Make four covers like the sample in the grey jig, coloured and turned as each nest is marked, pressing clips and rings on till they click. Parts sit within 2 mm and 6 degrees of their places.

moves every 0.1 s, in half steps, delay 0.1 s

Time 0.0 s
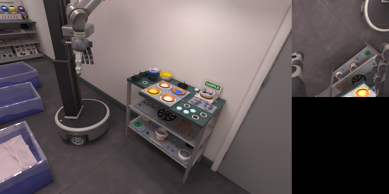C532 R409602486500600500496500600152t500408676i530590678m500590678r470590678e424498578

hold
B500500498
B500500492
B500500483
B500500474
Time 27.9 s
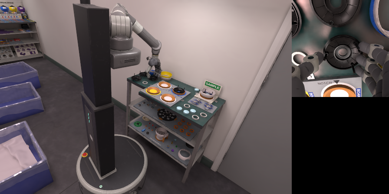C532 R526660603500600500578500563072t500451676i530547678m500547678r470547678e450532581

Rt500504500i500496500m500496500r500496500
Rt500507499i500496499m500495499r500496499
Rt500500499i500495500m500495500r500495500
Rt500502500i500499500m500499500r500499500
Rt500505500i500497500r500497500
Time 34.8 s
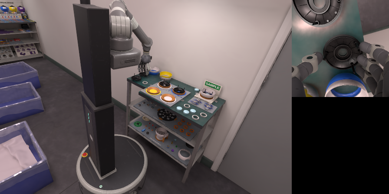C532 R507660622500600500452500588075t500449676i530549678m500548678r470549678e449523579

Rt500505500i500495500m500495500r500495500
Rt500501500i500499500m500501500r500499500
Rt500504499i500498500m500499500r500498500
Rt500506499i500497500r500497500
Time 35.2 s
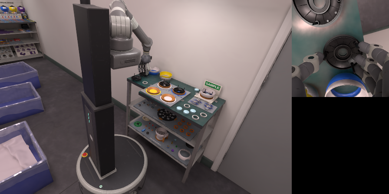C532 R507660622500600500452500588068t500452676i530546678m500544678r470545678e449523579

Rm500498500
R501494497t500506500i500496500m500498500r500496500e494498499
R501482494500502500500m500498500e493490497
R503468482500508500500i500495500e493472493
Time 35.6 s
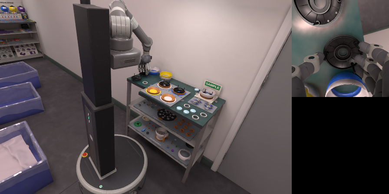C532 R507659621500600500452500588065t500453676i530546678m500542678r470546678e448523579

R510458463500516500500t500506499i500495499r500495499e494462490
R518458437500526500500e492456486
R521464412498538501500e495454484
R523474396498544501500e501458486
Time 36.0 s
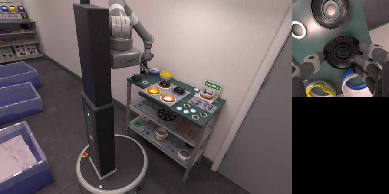C532 R509651611500600500466500594065t500453676i530546678m500542678r470545678e446515576

R526484390500548500500e507466489
R529492386500550500500e513476494
R529498386498550501500e522484498
R529502386498548501500e527492502
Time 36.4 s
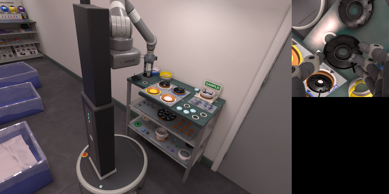C532 R515648586500600501503499600065t500453676i530546678m500541678r470545678e448507574

R529506386498548501500e531498504
R527506387498550501500e539502506
R527508387498550501500e547510508
R526508393497546499500
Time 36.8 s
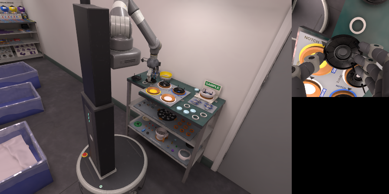C532 R521649561499600501541500591065t500453676i530546678m500541678r470545678e456506575

R522508406499538498500
R515504430500530500500
R509504454498520501500
R506502475497510499500
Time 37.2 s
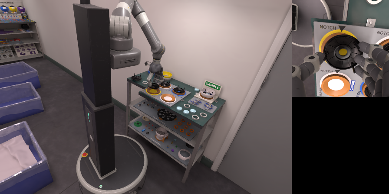C532 R526650543500600501564500577064t500453676i530545678m500541678r470545678e466508576

hold
R501500497500500500500
hold
hold
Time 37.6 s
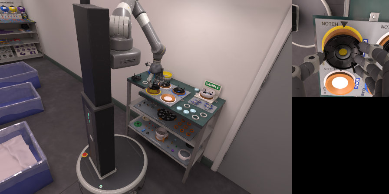C532 R526650541500600500566500575064t500453676i530545678m500541678r470545678e469509576

R499510503
R497522502
R498528501
R500526500
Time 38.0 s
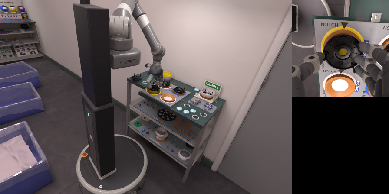C532 R526654541500600500566500575064t500453676i530545678m500541678r470545678e469511577

R500518500
R498510501
R500504500
R500502500
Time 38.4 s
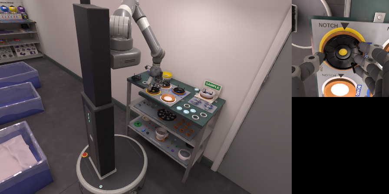C532 R526657541500600500566500575065t500453676i530545678m500541678r470545678e470515578

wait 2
Rt500505500i500497500r500497500
Rt500502500i500499500r500499500
R500500500500498500500t500499500i500501500m500501500r500501500
R500496500t500498500i500502500m500503500r500502500
R502488499t500497500i500503500m500504500r500503500
R500478500500502500500t500496500i500504500m500505500r500504500
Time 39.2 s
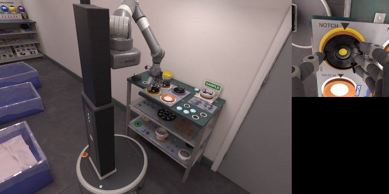C532 R526657541500600500565500576067t500452676i530547678m500542678r470547678e469515578

R492468510500500500500t500494500i500505500m500508500r500505500e482470490
R482464525500496500500m500507500e464464487
R467472546500490500500t500497500e447466486
R455484568500484500500e431472486
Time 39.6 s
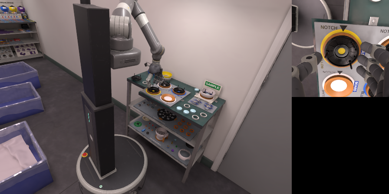C532 R524651544500600500564500576079t500447676i530551678m500550678r470551678e465509576

R444494584500480500500e423480486
R436500594500478500500e422488484
R433504597500478500500e427494484
R435508596500478500500e432500485
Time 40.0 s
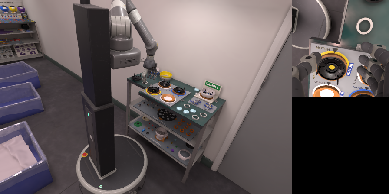C532 R510649564500600500551500586082t500446676i530552678m500551678r470552678e445504572

R435510596501478502500e441508487
R434510595501478502500e446512489
R439508587500480500500e456510490
R450508575500482500500e465514493
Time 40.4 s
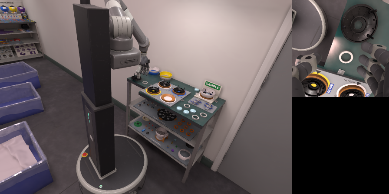C532 R497651583500600500538500593082t500446676i530552678m500552678r470552678e435506570

R465506554503488501500e476514496
R479504531503494501500
R490500513
R498500504500498500500
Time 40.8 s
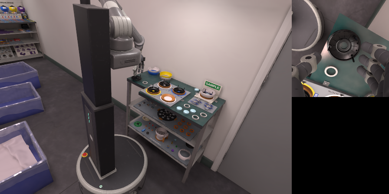C532 R488652596500600500529500596082t500446676i530552678m500552678r470552678e429509569

hold
hold
R499516498
R497530499
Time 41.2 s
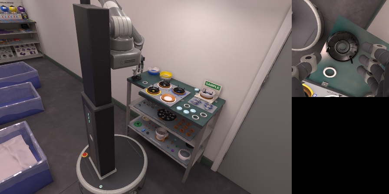C532 R488652596500600500528500596082t500446676i530552678m500552678r470552678e429509569

R497534502
R498528501
R500518500
R500512500501498502500
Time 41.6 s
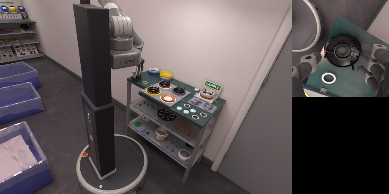C532 R488659596500600500528500596082t500446676i530552678m500552678r470552678e430514571

hold
hold
hold
Rt500504500i500496500m500496500r500496500
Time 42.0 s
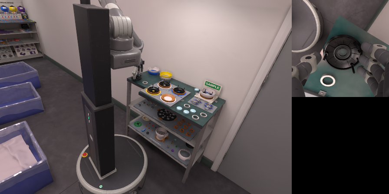C532 R488660596499600500527500596082t500446676i530552678m500552678r470552678e431514572

Rt500506500i500495500m500495500r500495500
Rt500504500i500498500m500498500r500498500
Rt500503500i500497500m500497500r500497500
Rt500505500i500495500m500495500r500495500
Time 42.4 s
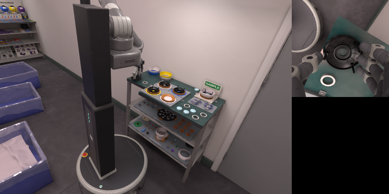C532 R488660596499600500527500596074t500450676i530549678m500548678r470548678e431514572

hold
Rt500505500i500495500m500495500r500495500
Rt500502500i500499500m500500501r500499500
Rt500505499i500498500m500499500r500498500
Rt500506499i500497500
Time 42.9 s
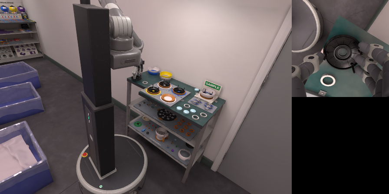C532 R488660596499600500527500596067t500452676i530546678m500543678r470545678e431514572

R500498500
R501490497t500506499i500495499m500498499r500496499
R505480492500502500500
R516474481500504500500r500495500e499480494
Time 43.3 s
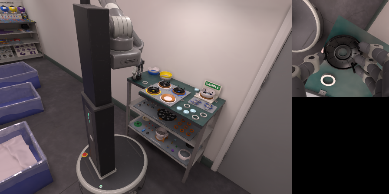C532 R488659596499600500527500596065t500453676i530546678m500542678r470546678e431514571

R529470468500504500500
R542470450500508500500
R556470435499512498500
R566470420499512498500e546472502
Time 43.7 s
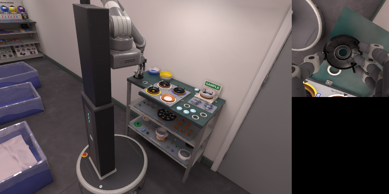C532 R494653589499600501531500595064t500453676i530546678m500541677r470545678e434508570

R572470411500514500500e554474504
R575474409500514500500e565478507
R577476411498514501500e570484506
R575478412498514501500e574488506
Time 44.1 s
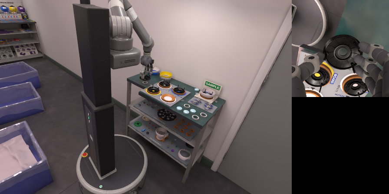C532 R509647570500600501541499591064t500453676i530546678m500541677r470545678e446502571

R575482409497516499500e579494506
R575490409499516498500e586502506
R575496412500514500500e592508504
R575502409497514499500e597516501
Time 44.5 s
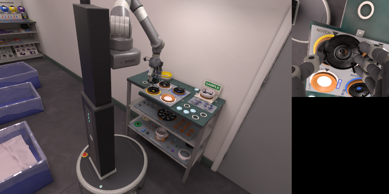C532 R526643551500600501551499586064t500453676i530546678m500541677r470545678e464500572

R575506409497514499500e599524498
R573514413499514498500e602532494
R570522415499514498500e601538489
R558524429500512500500e589538485
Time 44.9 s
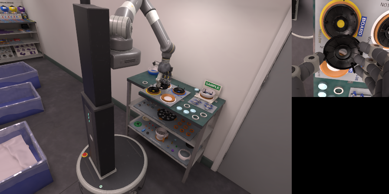C532 R543645531500600500560500580064t500453676i530546678m500541677r470545678e487505572

R546524446500510500500e570534488
R531518462499506498500e546526491
R519510477e525516494
R508504490
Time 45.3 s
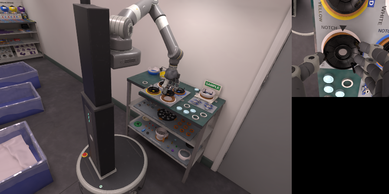C532 R553650518500600500566500575064t500453676i530546678m500541677r470545678e503512569

hold
R500500500
hold
R500502500
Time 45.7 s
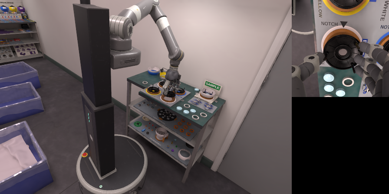C532 R554650516500600500566500575064t500453676i530546678m500541677r470545678e505513569

R497512499
R496522500
R497526499
R497526499
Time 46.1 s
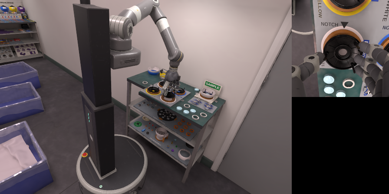C532 R554653516500600499566500575064t500453676i530546678m500541677r470545678e505515569

R498518501
R500510500
hold
R500502500
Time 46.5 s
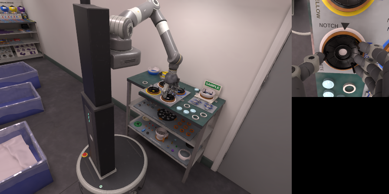C532 R554657516500600499566500575064t500453676i530546678m500541677r470545678e506519569

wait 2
Rt500505500i500497500r500497499
R501500502500498500500t500502500i500499500r500499500
Rt500499500i500501500m500501500r500501500
R500498500t500498500i500502500m500503500r500502500
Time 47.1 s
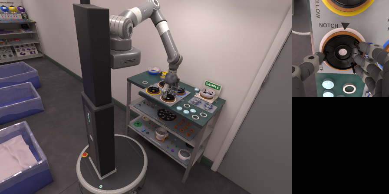C532 R554657516501600500565500576065t500453676i530546678m500541677r470545678e507519569

R500490500t500497500i500503500m500504500r500504500
R500480500t500496500i500505500m500505500r500505500
R501468497501502502500t500494500i500505500m500508500r500505500
R501458497i500503500m500507501
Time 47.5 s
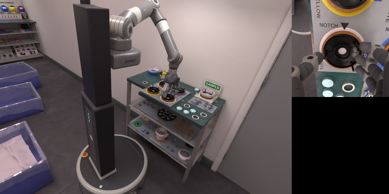C532 R554655517501600500565500576071t500450676i530549678m500545677r470549678e506517569

R500462500t500497500
R500474500e487482501
R500488500m500501500
hold
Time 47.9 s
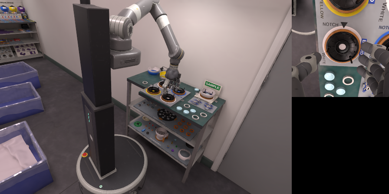C532 R554647516500600500566500575082t500446676i530552678m500551678r470552678e504510568

hold
hold
Ri500501500m500501500r500501500
Rt500494502i500512501m500506502r500511501
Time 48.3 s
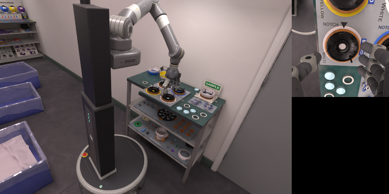C532 R554647516500600500566500575082t500446676i530552678m500552678r470552678e504510568

Rt500481504i500534499m500518503r500531499
Rt500473503i500555490m500530501r500557488
Rt500471499i500552484m500530498r500550486
Ri500537481m500521497r500537483
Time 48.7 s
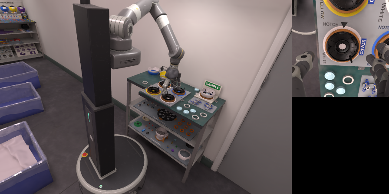C532 R554647516500600500566500575127t500425680i530596675m500576681r470596674e504510568

Rt500486497i500518487r500520487
Ri500510492r500511491
hold
Rt500504499m500496500
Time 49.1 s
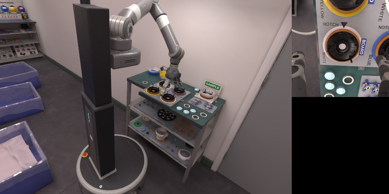C532 R554647516500600500566500575152t500407677i530624658m500591678r470622659e504510568

R502500499t500512499m500488500
R505502497500504500500t500511499m500489500
R509504492500508500500t500509499m500489500
R513506490500510500500t500508499m500489499
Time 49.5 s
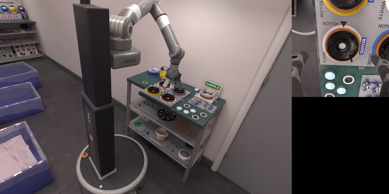C532 R554647516500600500567500574137t500419676i530625657m500579679r470622659e504510568

R518508487500514500500t500507500m500489500
R523510484500518500500t500506500m500489500
R527510479500522500500t500507500m500488500
R532510476500524500500t500507500m500489500
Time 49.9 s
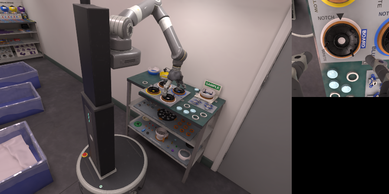C532 R559649513500600500576500565115t500426676i530625657m500565678r470622659e508513567

R536510471500528500500t500508500m500489500
R539510469501532497500t500508499m500488500
R545512466501536497500t500509499m500488497e537532484
R550512462500540500500t500509500m500488492e541536482
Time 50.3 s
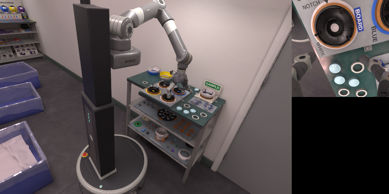C532 R567652506500600500589500546092t500435676i530625657m500551678r470622659e516518563

R553512460500542500500t500509500m500487485e543536478
R556510458500544500500t500510500m500488485
R555512459500544500500t500510500m500491490
R551512461499540498500t500511494m500497496
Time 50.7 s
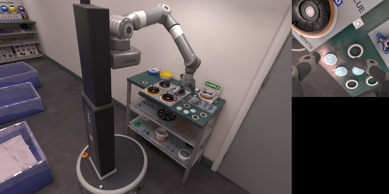C532 R579654497499600500599501514065t500446676i530625657m500534662r470622659e526526558

R548510463499536498500t500512489m500498499
R541510468501532497500t500512485
R536510471501530497500t500512487e526530477
R532510476500526500500t500505498i500498501m500496499r500502498e518528484
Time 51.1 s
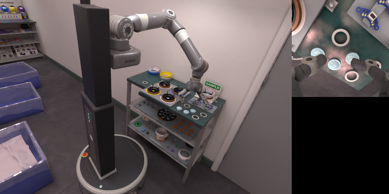C532 R590657489500600500599500484044t500463662i530625657m500531660r470622659e536534551

R528510480500522500500t500496504i500500499m500499500e519524481
R525510480499518498500t500499499i500501499r500503497e513520487
R518508484499516498500t500502495m500502500
R514506489500512500500t500504495m500501500
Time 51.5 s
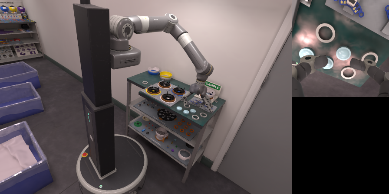C532 R595659485500600500596500471043t500463661i530625656m500529660r470621660e539538548

R510506494500508500500t500499500
R507504496t500500501i500497503m500497499r500502498
Rt500502499i500500501m500501500r500505496
Rt500503499m500501501
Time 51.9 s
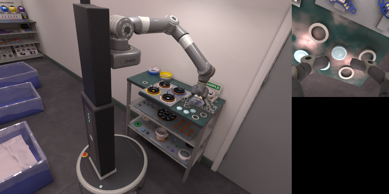C532 R597660484499600500594500466041t500464659i530624657m500529659r470621660e540540546

Rm500501501r500503497
hold
R500502500
R498516501502502499500
R497530502
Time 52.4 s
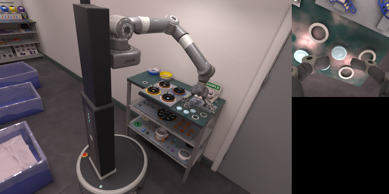C532 R597660484500600500594500466040t500467658i530624658m500530660r470625657e540540546

R497534502
R498528501499500498500
R500520500
R500512500
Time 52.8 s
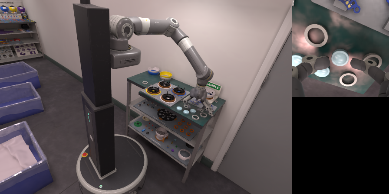C532 R596667484500600500594500465040t500467658i530624658m500530660r470625657e541544545

R500506500
hold
hold
Rt500505500m500495500
hold
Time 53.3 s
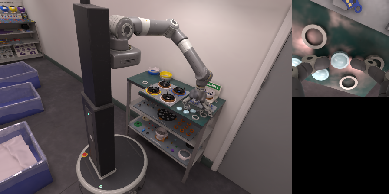C532 R597669484501600500594499465040t500467658i530624658m500530660r470625657e541545545

Rt500505500m500495500
Rt500504500m500495500
Rt500499499m500498499
Rt500500498i500498502m500497498r500495504
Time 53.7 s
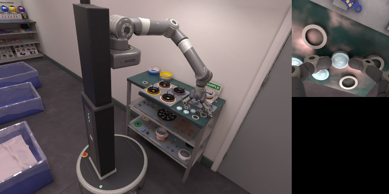C532 R597669484501600500594499465031t500471659i530624658m500526661r470625657e541545545

R500500500i500496503r500493506
R498490501t500502499i500495504m500496499r500492506
R497480507500502500500i500496503m500497499r500493506e494490509
R494472525500504500500i500494505r500493505e483486522
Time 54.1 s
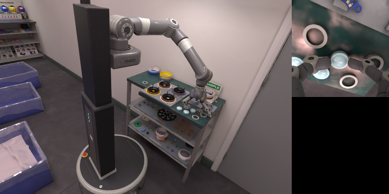C532 R596667484501600500593499464031t500470658i530619662m500525660r470616664e540544546

R490470544500508500500i500494505e472482531
R484470566500514500500e461480543
R481472587500518500500i500500499r500498501e445480555
R476474602500520500500e435482559
